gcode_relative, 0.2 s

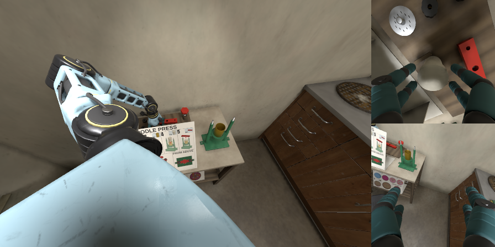R 456 -334 453, 45 68 -58, 89 -33 31, 112, tips 19 -66 131, 19 66 131, -19 66 131, -19 -66 131. L 256 508 79, 0 0 -100, 89 45 0, 60, tips 19 38 131, 19 -38 131, -19 -38 131, -19 39 131. Base. Head 49 54. Camera 101 55 749, 38 44 -81, 75 -66 0

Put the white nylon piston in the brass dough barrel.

T1 G91 G1 X-0.3 Y-0.1 Z0.1
T2 G91 G1 X0.0 Y0.0 Z0.0 A0.0 B0.0 C0.0 S57.9
T2 M100 (thumb) 0.3 -3.2 0.1
T2 M100 (index) 0.0 2.6 0.0
T2 M100 (middle) 0.0 3.0 0.0
T2 M100 (ring) 0.0 -2.5 0.0
